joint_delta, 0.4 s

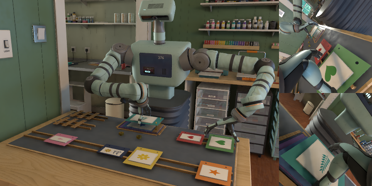R joints 69 20 -66 94 -120 121 44, 308 18 831, -4 2 -100, -100 -1 4, 81, tips 13 -21 97, 17 100 98, 3 100 100. L joints -1 89 -14 104 144 -69 -77, 348 398 817, 9 -3 -100, -1 100 -3, 81, tips 13 25 94, 18 -104 95, 3 -105 96. Torso joints 213. Base. Camera 1405 454 1267, -89 -38 -24, -39 92 2

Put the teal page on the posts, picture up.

R497499497499498496499500t501502501i500497501m500499500 Lt500500500m500500500 B500500500
